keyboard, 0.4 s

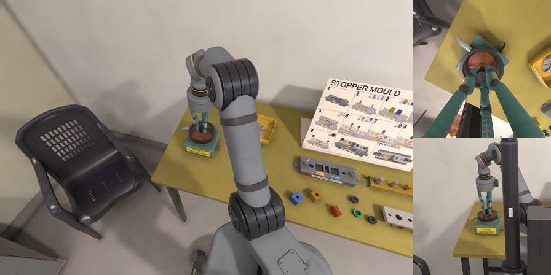R -20 617 520, 0 100 0, 45 0 89, 25. Base. Camera 1586, 0 80 60, 100 0 0

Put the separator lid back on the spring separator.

> f9 w1 x25
